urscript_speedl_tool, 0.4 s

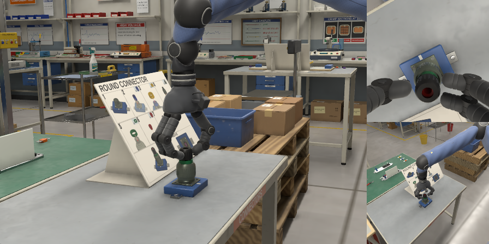R 1 307 1167, 1 100 -1, -81 0 -59, 39, tips 0 -34 159, 15 28 161, -15 29 161. Camera 1246, 0 19 98, 100 2 0

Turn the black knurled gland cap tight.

speedl(in_tool([0.001, 0.002, 0.000, 0.01, -0.01, -1.80]), a=5)
rq_move(190)
set_thumb([0.000, 0.005, 0.001])
set_index([0.000, 0.000, 0.000])
set_middle([0.000, 0.000, 0.000])
